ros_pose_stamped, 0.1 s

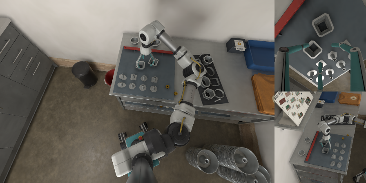R 613 -298 97, -1 0 -100, -97 23 1, 93, tips 0 -53 200, 46 27 199, -46 26 199. Base. Camera 118 -31 913, 33 -13 -93, -38 -92 0
pose: {position: {x: 0.6130, y: -0.2984, z: 0.0974}, orientation: {x: 0.621, y: -0.784, z: -0.004, w: 0.004}}
gripper: {position: 0.0932}
thumb: {thumb_x: 0.0000, thumb_y: -0.0529, thumb_z: 0.1998}
index: {index_x: 0.0461, index_y: 0.0266, index_z: 0.1995}
middle: {middle_x: -0.0460, middle_y: 0.0262, middle_z: 0.1993}
base: {forward: 0.0000, left: 0.0000, turn_left: 0.000}

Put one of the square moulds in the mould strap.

pose: {position: {x: 0.6420, y: -0.2719, z: 0.0836}, orientation: {x: 0.609, y: -0.793, z: -0.001, w: 0.001}}
gripper: {position: 0.0938}
thumb: {thumb_x: 0.0000, thumb_y: -0.0531, thumb_z: 0.1998}
index: {index_x: 0.0463, index_y: 0.0262, index_z: 0.1995}
middle: {middle_x: -0.0463, middle_y: 0.0263, middle_z: 0.1994}
